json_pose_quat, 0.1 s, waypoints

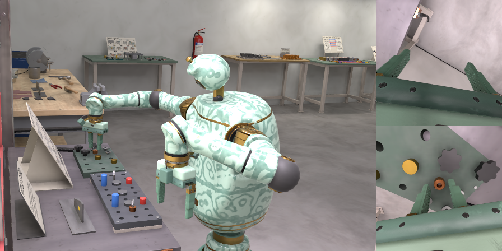R 422 -590 66, 0 -1 -100, 70 -71 0, 36. L 390 400 196, -1 0 -100, -34 94 0, 110. Base. Camera 819 1518 728, -37 -90 -25, -93 36 6
{"right": {"position": [0.422, -0.590, 0.066], "rotation": [0.002, 0.925, 0.379, -0.002], "gripper": 0.036}, "left": {"position": [0.390, 0.400, 0.196], "rotation": [0.004, 0.174, -0.985, -0.002], "gripper": 0.110}, "base": [0.000, 0.000, 0.000]}

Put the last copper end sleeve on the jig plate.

{"right": {"position": [0.422, -0.591, 0.053], "rotation": [0.002, 0.923, 0.385, -0.002]}, "left": {"position": [0.391, 0.400, 0.196], "rotation": [0.004, 0.175, -0.985, -0.002]}}
